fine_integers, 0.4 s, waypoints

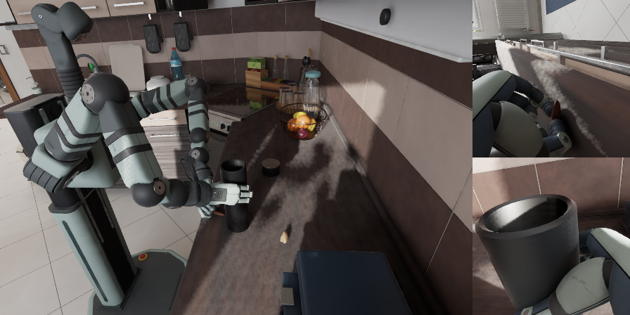R 545 -142 983, 18 83 -53, 98 -20 1, 66, tips 13 -5 105, 18 73 105, 4 75 106, -10 73 102. L 461 -101 846, 58 -18 -80, 31 95 2, 0, tips 15 -29 89, 16 -47 90, 5 -37 53, -9 -36 47. Camera 642 -738 1431, -13 86 -50, 99 11 -7
54480,-14208,98345,-17936,-14751,-10054,6605,1262,-483,10466,1755,7266,10531,362,7498,10578,-1030,7292,10237,46053,-10097,84554,4047,24626,-1110,43,1450,-2932,8948,1607,-4729,8990,544,-3742,5328,-858,-3625,4685

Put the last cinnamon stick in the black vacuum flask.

54548,-14194,98229,-17946,-14704,-9999,5115,1311,1982,10676,1696,5422,10358,396,6595,10522,-1029,6825,10220,46130,-9853,88181,3404,25250,-994,0,1548,-3345,8772,1675,-4250,8842,542,-3755,5367,-856,-3629,4677
